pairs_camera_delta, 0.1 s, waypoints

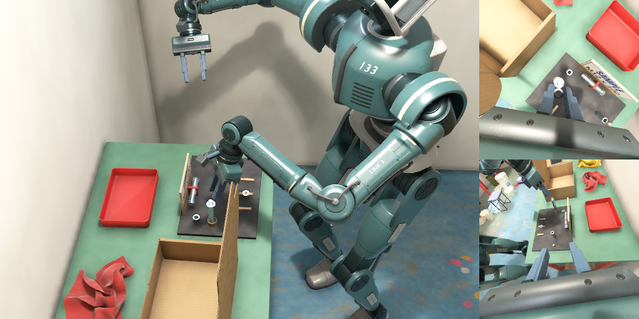R -129 -239 1828, 11 99 -3, -99 11 -2, 40. L -65 83 1666, -28 74 61, -38 -67 64, 19. Base. Camera 1413, -2 -69 -73

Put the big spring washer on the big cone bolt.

R: position x=+0 y=+0 z=+0 rotation rx=+0.1 ry=+0.0 rz=+0.0 | L: position x=-15 y=+17 z=+10 rotation rx=-0.1 ry=+0.2 rz=+0.3 grip=-19 | base forward=+0 left=+0 turn_left=+0.0
